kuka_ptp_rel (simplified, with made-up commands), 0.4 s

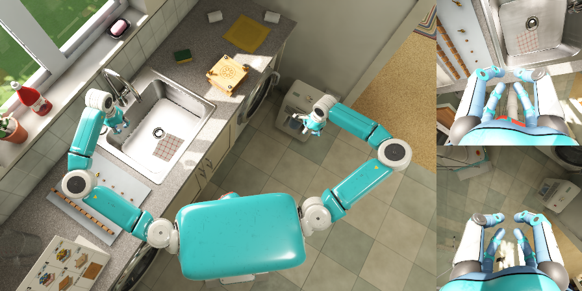R joints 115 85 -117 109 111 -73 96, 418 -384 230, 0 0 -100, 50 -86 0, 26, tips 0 -20 123, 20 0 123, 0 20 123, -20 0 123. L joints 95 76 -74 78 -75 104 17, 491 423 345, 1 1 -100, 99 -12 1, 25, tips 0 19 123, 19 0 123, 0 -19 123, -19 0 123. Torso joints 555. Base. Camera -64 55 1438, 36 -2 -93, -12 -99 -3

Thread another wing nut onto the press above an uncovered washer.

R: PTP_REL {A1 0.00, A2 0.10, A3 -0.02, A4 0.05, A5 -0.03, A6 0.02, A7 -0.04}
R: GRIP(26.6)
L: PTP_REL {A1 -11.05, A2 9.88, A3 -1.06, A4 7.13, A5 -1.34, A6 -10.04, A7 -6.27}
L: GRIP(24.8)
SET_base({forward 0.5, left 0.0, turn_left 0.00})
